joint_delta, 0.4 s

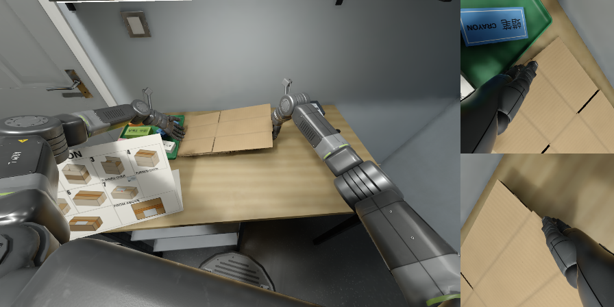R joints 62 4 -53 50 52 -66 108, 643 38 131, 9 82 -56, 46 -53 -71, 26, tips 47 107 73, 27 144 97, 4 153 102, -18 145 97, -40 123 85. L joints 72 54 -99 60 137 -37 72, 599 341 104, 37 -89 -27, -32 -40 86, 29, tips 55 -104 74, 27 -144 97, 4 -152 102, -17 -144 97, -40 -123 85. Torso joints 378. Base. Head 14 52. Camera 66 18 644, 60 15 -79, 24 -97 0

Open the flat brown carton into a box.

R509485477475501503492505t500495508i500500499m500500500r500500500l500500500 L478492521484530483475498t500500500i500501500m496504505r494504504l500500500 B500500500
